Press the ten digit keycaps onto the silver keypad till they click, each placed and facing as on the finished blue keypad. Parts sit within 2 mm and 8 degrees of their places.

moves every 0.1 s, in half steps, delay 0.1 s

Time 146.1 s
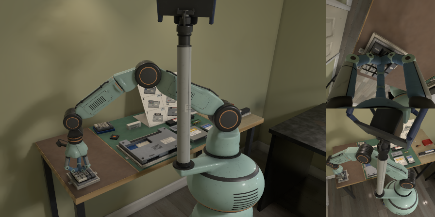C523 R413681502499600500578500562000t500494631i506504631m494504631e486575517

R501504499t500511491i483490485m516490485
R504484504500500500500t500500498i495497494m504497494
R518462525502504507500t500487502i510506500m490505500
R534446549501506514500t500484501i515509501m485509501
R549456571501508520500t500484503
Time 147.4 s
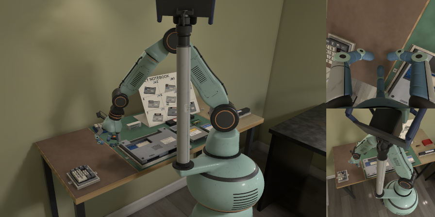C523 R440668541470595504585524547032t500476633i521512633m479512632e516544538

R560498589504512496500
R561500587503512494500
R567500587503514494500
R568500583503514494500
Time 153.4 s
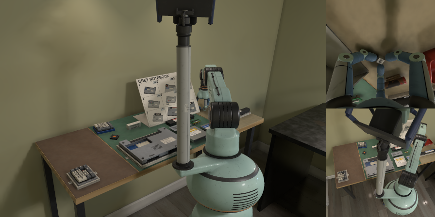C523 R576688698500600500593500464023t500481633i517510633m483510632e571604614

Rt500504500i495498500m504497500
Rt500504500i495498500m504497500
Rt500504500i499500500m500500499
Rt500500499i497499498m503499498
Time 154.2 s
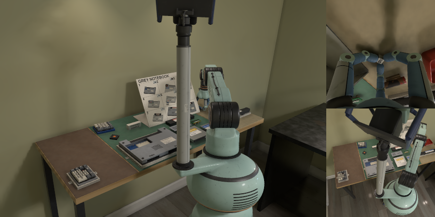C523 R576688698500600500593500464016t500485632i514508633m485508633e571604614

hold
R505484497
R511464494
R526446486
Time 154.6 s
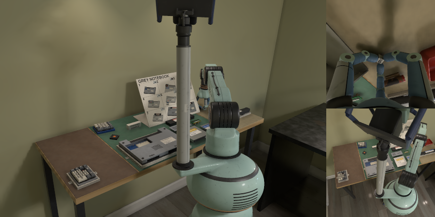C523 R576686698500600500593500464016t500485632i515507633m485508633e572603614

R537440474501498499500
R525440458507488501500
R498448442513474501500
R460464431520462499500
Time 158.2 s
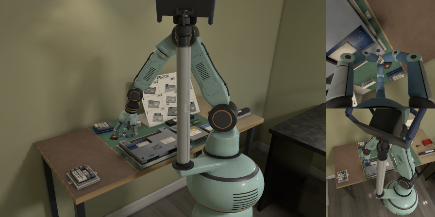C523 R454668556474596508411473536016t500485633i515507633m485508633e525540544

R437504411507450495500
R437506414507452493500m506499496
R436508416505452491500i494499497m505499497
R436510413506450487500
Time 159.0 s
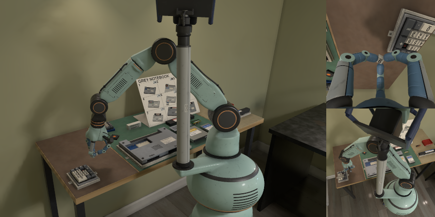C523 R427671518489599502408490462016t500485633i514508633m485508633e503554528

R448522429500460482500
R465526452499472489500
R483526477498486496500t500501500m505499497
R495514493i495499497
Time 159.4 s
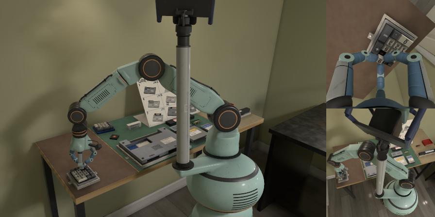C523 R417676505500600501421501439016t500484632i514508632m486509633e491568519

R499504499499498501500
hold
Ri495499498
hold
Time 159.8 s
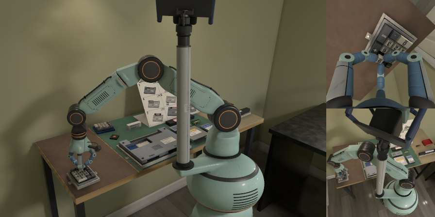C523 R417678504500600500422500438016t500484633i514508632m486509632e489570519

Rm504498498
hold
hold
R499506499500498500500i496499498
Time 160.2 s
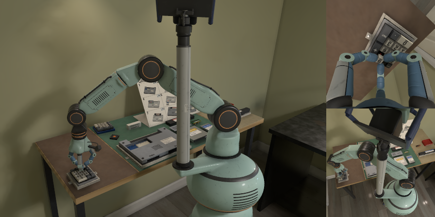C523 R417677504500600500422500438016t500484633i513508633m485508633e490569519

R499512499500496500500
R500514497
R500512500
R500506500
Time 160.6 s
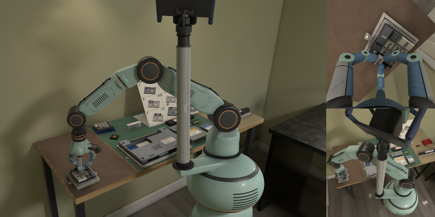C523 R417680504500600500423500437016t500484633i513508633m485508633e489571518

hold
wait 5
Ri499499499m502499499
Rt500501500i499500500m501500500
Rt500498500i502501500m498501500
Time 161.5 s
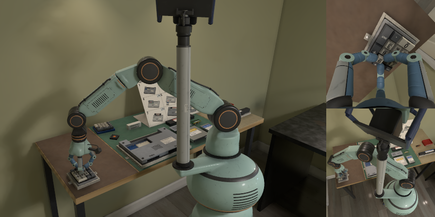C523 R417680504500600500423500437016t500484633i514508633m485508633e489571518

hold
hold
hold
hold
R501496501t500506500i496497500m504497500
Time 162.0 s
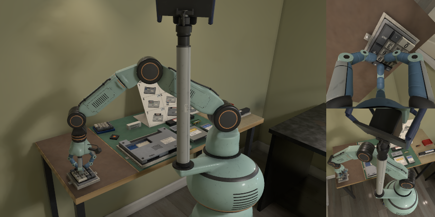C523 R417680504500600500423500437020t500482633i515509633m484509633e489571518

R501492501
Ri496498500m505497500
R500498500t500505500i495498500m505498500
Rt500505500i495498500m505498500
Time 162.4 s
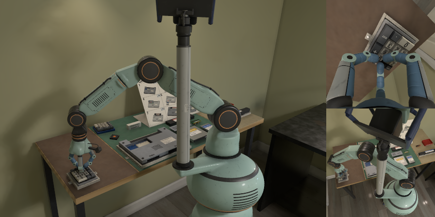C523 R417679504500600500423500437011t500487633i512506633m487507633e489570519

Rt500505500i495497500m505497500
R500502500t500505500i495497500m505497500
R500504500i496497500m505497500
R500504500t500503498i497498498m503498498
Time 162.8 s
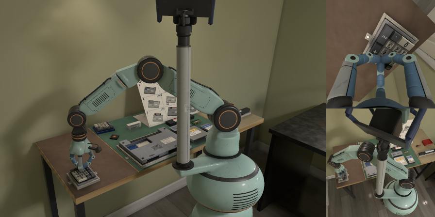C523 R417679504500600500423500437000t500493634i507504633m492505633e489570519

R500504500t500505497i495497496m504497496
R500504500m505497496
R500504500501498499500t500507495i492495494m508495494
R500506500501494499500t500513490i485490486m515491487
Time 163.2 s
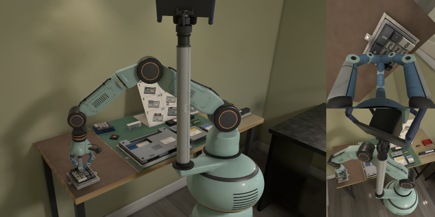C523 R417680504500600500423500437000t500493634i507505634m493504633e489571519

R500506500500492500500t500518485i478487478m520488479
R500506500500492500500
R500504500500492500500t500516487
Ri480487480m520488481
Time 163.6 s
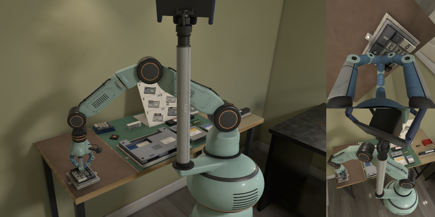C523 R417680504500600500426500433000t500495632i505504632m495504632e488571518

hold
R500506500
R500508500
R500512500
R500518500
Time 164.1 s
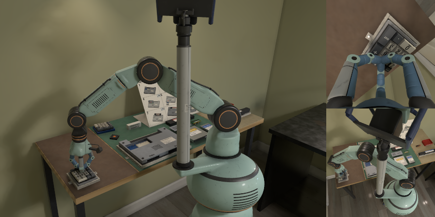C523 R417680504500600500427500431000t500495632i505504632m495504632e488571518

R500524500
R500528500
hold
R501526501500500497500
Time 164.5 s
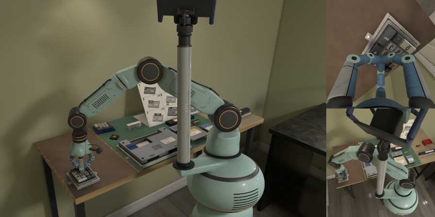C523 R417681504499600500427500431000t500495632i505504632m495504632e488572518

Ri480488481
hold
R501524501t500515488m519488482
R501508501t500507493i489493489m511493489
R500486500499500501500t500490499i506502497m494503497
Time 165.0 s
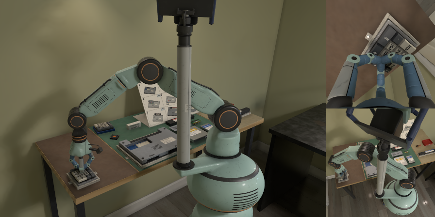C523 R417681504499600500427500431000t500495632i505504632m495504632e488572518

R503458497498500514500t500482501i518510500m482510500
R507434493497500524500t500483501i519511502m481511502
R508438488496500531500t500484502
R505454488496500534500
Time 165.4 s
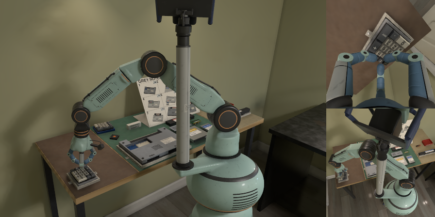C523 R417673503490600499428492431025t500480632i518510631m482511631e494563519

R504464490495500533500t500495500
R504468490495500530500
R505476491496500523500
R504486493498500514500
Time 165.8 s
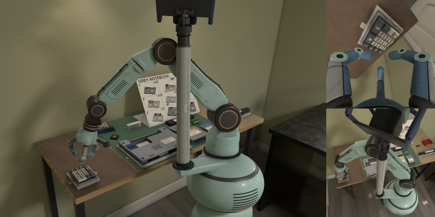C523 R418664501466594495432472432041t500471633i525514633m475514632e505551521

R500494497499500507500
hold
hold
hold
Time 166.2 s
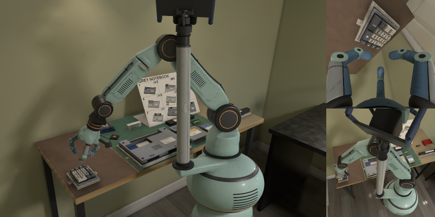C523 R418662500459591494434466433042t500471633i525514633m475514632e507549521

hold
hold
hold
hold
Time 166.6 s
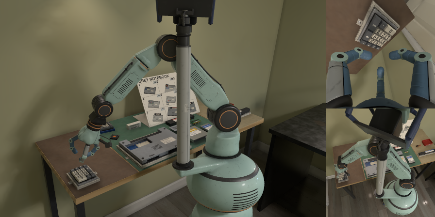C523 R418662500459591494434467433042t500471633i525514633m475514632e507549521

hold
hold
hold
hold
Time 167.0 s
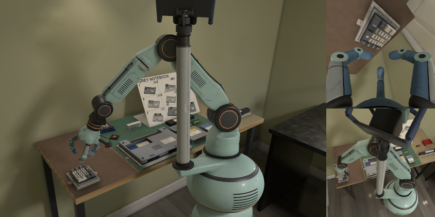C523 R418662500459591494434467433042t500471633i525514633m475514632e507549521

done
